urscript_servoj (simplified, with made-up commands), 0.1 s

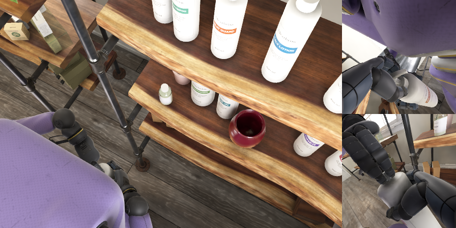R joints -4 29 -37 123 42 -39 38, 291 -19 612, -33 77 -54, 94 28 -18, 58, tips 17 5 106, 26 79 107, 7 79 107. L joints 27 24 -47 121 75 -73 -59, 302 -2 677, -10 -37 -92, 39 84 -38, 21, tips 17 -21 105, 26 -57 106, 7 -57 106. Torso joints 169. Camera 215 -397 1879, 29 21 -93, 50 -87 -4
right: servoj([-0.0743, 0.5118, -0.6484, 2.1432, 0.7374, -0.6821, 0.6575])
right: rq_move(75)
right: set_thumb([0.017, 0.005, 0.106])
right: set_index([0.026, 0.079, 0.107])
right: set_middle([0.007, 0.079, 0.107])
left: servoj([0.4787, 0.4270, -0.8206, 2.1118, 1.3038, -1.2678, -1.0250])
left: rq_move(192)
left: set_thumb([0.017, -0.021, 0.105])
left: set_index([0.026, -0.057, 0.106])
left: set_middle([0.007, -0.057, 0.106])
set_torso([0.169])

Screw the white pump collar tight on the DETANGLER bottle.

right: servoj([-0.0320, 0.5347, -0.6718, 2.1280, 0.8032, -0.6907, 0.6332])
right: rq_move(121)
right: set_thumb([0.017, 0.038, 0.100])
right: set_index([0.026, 0.052, 0.101])
right: set_middle([0.007, 0.063, 0.105])
left: servoj([0.5221, 0.4166, -0.8444, 2.0801, 1.3517, -1.3067, -1.1172])
left: rq_move(237)
left: set_thumb([0.021, -0.058, 0.089])
left: set_index([0.026, -0.030, 0.093])
left: set_middle([0.007, -0.041, 0.100])
